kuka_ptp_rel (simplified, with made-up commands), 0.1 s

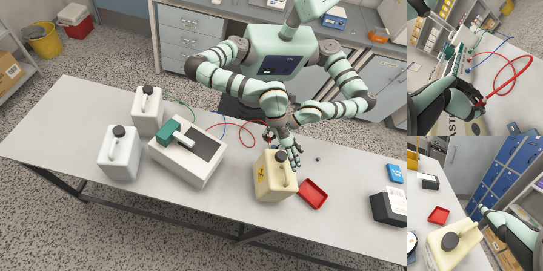R joints 98 69 -67 96 114 -76 65, 562 -156 261, -7 24 -97, 97 24 -1, 25, tips 47 87 62, 22 121 81, 4 129 86. L joints 89 31 -68 98 104 -65 3, 438 -103 108, 17 -2 -99, 9 100 -1, 10, tips 12 -28 104, 21 -49 106, 5 -51 105. Torso joints 250. Base. Camera 859 -527 853, -51 15 -85, 11 99 11

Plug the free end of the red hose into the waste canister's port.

R: PTP_REL {A1 0.03, A2 0.06, A3 0.01, A4 0.12, A5 -0.01, A6 -0.01, A7 0.08}
R: GRIP(24.9)
L: PTP_REL {A1 0.14, A2 -0.26, A3 -0.08, A4 0.02, A5 -0.23, A6 0.05, A7 0.36}
L: GRIP(0.0)
SET_base({forward 0.3, left 0.9, turn_left 0.23})
